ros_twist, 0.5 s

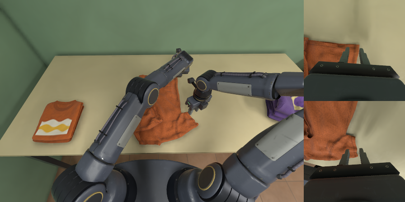R 414 -219 76, 0 0 -100, 47 -88 0, 31. L 694 -158 72, 49 -1 -87, 0 -100 1, 31. Base. Head 0 54. Camera 46 -2 681, 58 0 -81, 0 -100 0

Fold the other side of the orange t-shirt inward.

right_twist: {linear: {x: -0.035, y: -0.020, z: -0.058}, angular: {x: 0.00, y: 0.00, z: 0.07}}
right_gripper: {position: 0.031}
left_twist: {linear: {x: -0.010, y: -0.018, z: -0.050}, angular: {x: 0.01, y: -0.01, z: 0.01}}
left_gripper: {position: 0.031}
cmd_vel: {linear: {x: 0.000, y: 0.000}, angular: {z: 0.000}}
head: {pan: 0.00, tilt: 0.00}
